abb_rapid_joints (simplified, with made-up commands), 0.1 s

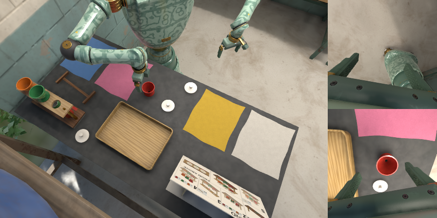R joints 82 56 -86 125 -135 107 -19, 383 -226 148, -1 0 -100, -82 58 0, 106. L joints 40 73 -54 127 98 -101 81, 343 333 85, 0 0 -100, 0 -100 0, 110. Torso joints 342. Base. Camera 935 -290 1035, -37 12 -92, 35 93 -2
T_ROB_R: MoveAbsJ [82.1,56.0,-86.5,125.1,-135.1,106.5,-19.4], v10, fine, tool0;
T_ROB_R: g_MoveTo 105.7;
T_ROB_L: MoveAbsJ [39.9,73.0,-53.5,126.8,98.4,-101.0,81.2], v10, fine, tool0;
T_ROB_L: g_MoveTo 110.0;
Set_torso [342.1];
Set_base [0.0,0.0,0.0];

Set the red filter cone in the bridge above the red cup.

T_ROB_R: MoveAbsJ [79.8,52.4,-87.2,123.6,-137.4,104.8,-16.5], v200, fine, tool0;
T_ROB_L: MoveAbsJ [39.9,73.1,-53.5,126.8,98.4,-100.9,81.2], v10, fine, tool0;
Set_base [-0.1,0.0,0.0];
